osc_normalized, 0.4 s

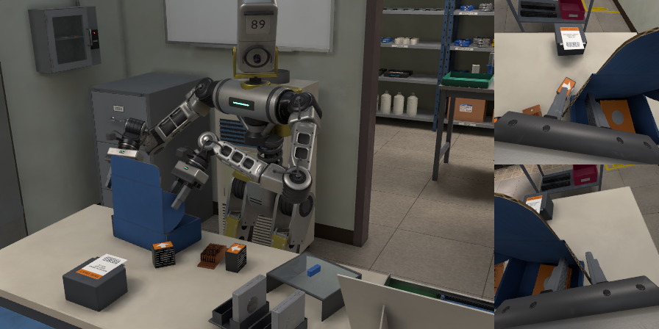R 527 -168 173, 64 25 -73, 37 -93 0, 34. L 496 81 173, 68 -9 -73, -13 -99 0, 35. Base. Camera 1406 1251 791, -69 -65 -32, -68 73 -1

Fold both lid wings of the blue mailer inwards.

[0.011, -0.162, 0.097, -0.007, 0.008, 0.416, 0.02, -0.029, 0.160, 0.095, 0.001, -0.001, -0.408, 0.01, 0.000, 0.000, 0.000]
